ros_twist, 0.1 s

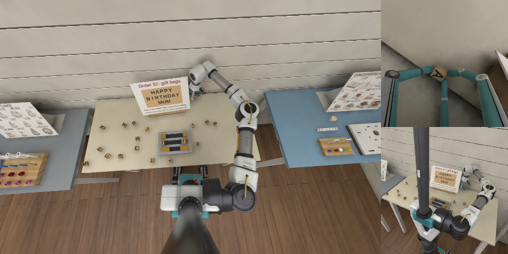R 728 -21 21, 14 5 -99, -24 97 1, 31, tips 0 -37 200, 12 7 200, -12 8 200. Base. Camera 119 -4 918, 36 1 -93, 1 -100 0

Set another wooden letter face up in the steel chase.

twist: {linear: {x: 0.000, y: 0.000, z: 0.000}, angular: {x: 0.00, y: 0.00, z: 0.00}}
gripper: {position: 0.026}
thumb: {thumb_x: 0.000, thumb_y: 0.029, thumb_z: -0.005}
index: {index_x: -0.011, index_y: -0.008, index_z: -0.001}
middle: {middle_x: 0.011, middle_y: -0.008, middle_z: -0.001}
cmd_vel: {linear: {x: 0.000, y: 0.000}, angular: {z: 0.00}}
